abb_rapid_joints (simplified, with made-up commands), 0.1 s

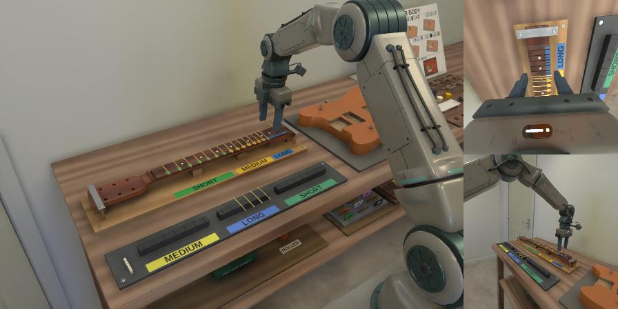R joints 14 47 0 73 0 60 -103, 670 -144 88, 1 0 -100, -100 0 -1, 54. Torso joints 546. Base. Camera -46 468 650, 67 -45 -59, -54 -84 3
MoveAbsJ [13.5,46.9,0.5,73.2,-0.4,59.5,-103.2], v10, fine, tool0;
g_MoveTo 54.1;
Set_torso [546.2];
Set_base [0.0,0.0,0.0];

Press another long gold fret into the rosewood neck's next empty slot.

MoveAbsJ [13.5,48.4,0.6,73.5,-0.5,57.7,-103.1], v80, fine, tool0;
g_MoveTo 44.2;
